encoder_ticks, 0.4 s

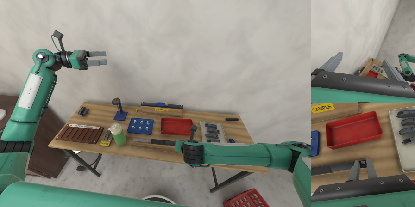R joints 56 38 -93 133 -162 94 94, 450 -110 83, 59 -1 -81, 0 -100 1, 19. L joints 39 50 -7 100 -63 62 -37, 630 308 466, 44 -89 -7, -89 -45 7, 110. Torso joints 683. Base. Camera 136 10 678, 71 8 -70, 11 -99 0
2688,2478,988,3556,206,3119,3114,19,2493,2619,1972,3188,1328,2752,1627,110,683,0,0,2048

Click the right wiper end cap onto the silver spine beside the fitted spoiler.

2684,2474,969,3537,191,3101,3123,0,2494,2618,1971,3184,1328,2753,1625,110,683,0,0,2048
